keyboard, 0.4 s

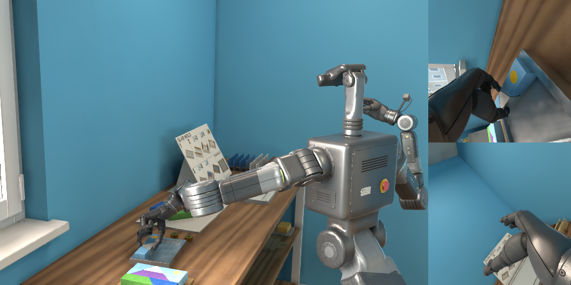R 596 276 2096, -100 -8 0, 3 -29 96, 96, tips 15 -12 123, 21 106 124, 4 106 125, -13 107 122, -28 104 102. L -208 697 1577, -15 78 -61, 97 1 -22, 23, tips 15 -20 125, 15 -72 126, 7 -45 63, -10 -42 56, -22 -42 51. Base. Camera 736, 0 21 98, 100 -2 0

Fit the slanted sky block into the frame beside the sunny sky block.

L> d9 r35 w47 i6 q2 l1 z7 thumb 0 4 0 index 0 -5 0 middle 0 1 10 ring 0 2 8 little 0 1 6
